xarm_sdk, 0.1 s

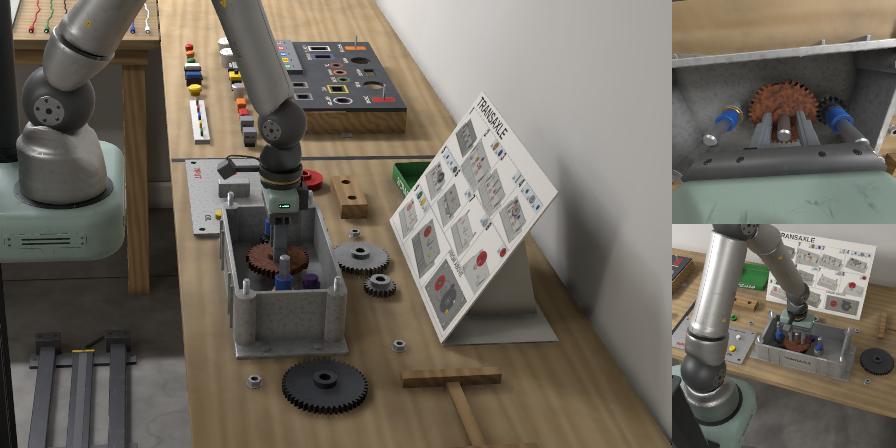R 390 -152 71, 0 0 -100, -1 100 0, 34. Camera 173 -1766 957, 17 87 -46, 99 -16 6
arm.set_servo_cartesian([390.3, -152.4, 70.6, -179.9, 0.2, -179.7])
arm.set_gripper_position(260)

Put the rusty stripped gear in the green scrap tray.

arm.set_servo_cartesian([390.2, -152.4, 75.1, -179.9, 0.2, -179.7])
arm.set_gripper_position(182)
